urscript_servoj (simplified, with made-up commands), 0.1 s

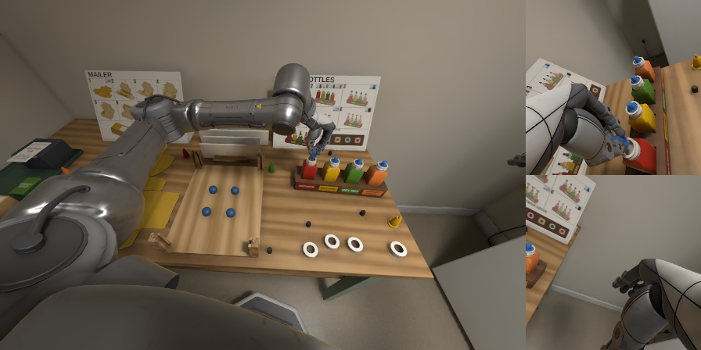R joints 52 105 -42 107 -87 59 -155, 538 -439 247, 0 0 -100, 100 0 0, 104, tips 9 -10 133, 25 112 135, 6 113 135, -11 113 131. L joints 70 45 -58 123 60 -74 46, 592 11 161, 0 0 -100, -72 70 0, 3, tips 17 -40 134, 26 -59 136, 7 -59 136, -11 -45 64. Torso joints 694. Base. Camera 129 24 530, 62 22 -75, 33 -94 0
right: servoj([0.9030, 1.8327, -0.7349, 1.8735, -1.5144, 1.0352, -2.7136])
right: rq_move(0)
right: set_thumb([0.009, -0.010, 0.133])
right: set_index([0.025, 0.112, 0.135])
right: set_middle([0.006, 0.113, 0.135])
right: set_ring([-0.011, 0.113, 0.131])
left: servoj([1.2166, 0.7921, -1.0133, 2.1428, 1.0518, -1.2918, 0.7977])
left: rq_move(247)
left: set_thumb([0.017, -0.040, 0.134])
left: set_index([0.026, -0.059, 0.136])
left: set_middle([0.007, -0.059, 0.136])
left: set_ring([-0.011, -0.045, 0.064])
set_torso([0.694])
set_base([0.000, 0.000, 0.0000])

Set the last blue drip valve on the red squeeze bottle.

right: set_middle([0.007, 0.113, 0.135])
left: servoj([1.2095, 0.7935, -1.0162, 2.1472, 1.0441, -1.2893, 0.7989])
left: rq_move(255)
left: set_thumb([0.017, -0.046, 0.132])
left: set_index([0.025, -0.054, 0.134])
left: set_middle([0.007, -0.057, 0.135])
left: set_ring([-0.011, -0.045, 0.065])
